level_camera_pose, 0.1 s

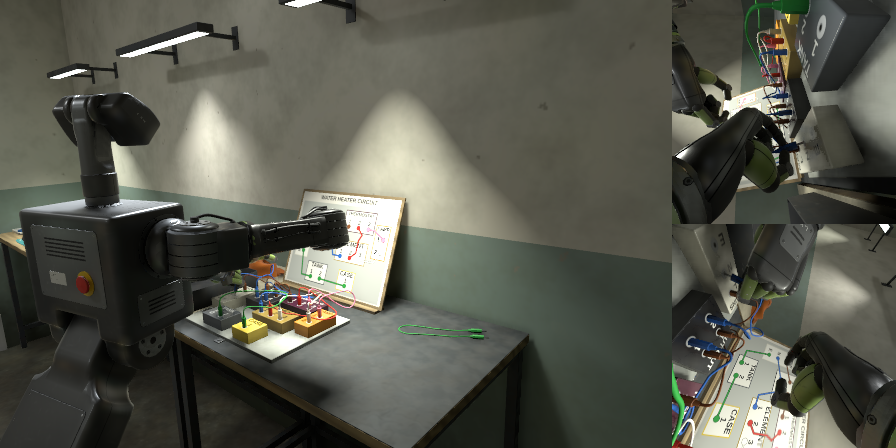R -211 381 1341, 69 43 58, -59 -11 80, 12, tips 17 28 106, 17 66 108, 6 43 74, -10 40 67, -21 39 59. L -334 491 1391, 44 61 66, -88 13 47, 0, tips 16 -35 106, 19 -56 108, 7 -45 63, -10 -43 56, -22 -42 51. Base. Camera 564, -1 21 98, 100 4 0
R447595585569543558441489580012t500500500i500500500m500500500r500500500l500500500 L417623598544561566412513547000t500500500i500500500m500500500r500500500l500500500 B500500500

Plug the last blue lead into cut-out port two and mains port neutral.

R447595585569543558441489580013m500501500 L416623596544562566412512547000t502491496i502509494l501501500
